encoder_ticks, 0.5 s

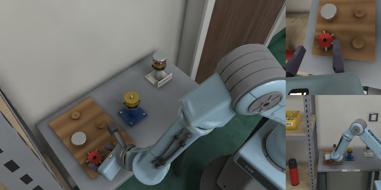R joints 28 42 0 114 -127 49 -39, 513 -371 80, 20 -80 -56, -97 -24 -1, 62. Torso joints 532. Camera 650 -51 805, -39 -45 -80, -75 66 0
2361,2529,2047,3343,603,2609,1606,62,532

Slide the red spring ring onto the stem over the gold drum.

2386,2601,2048,3285,564,2607,1630,62,532
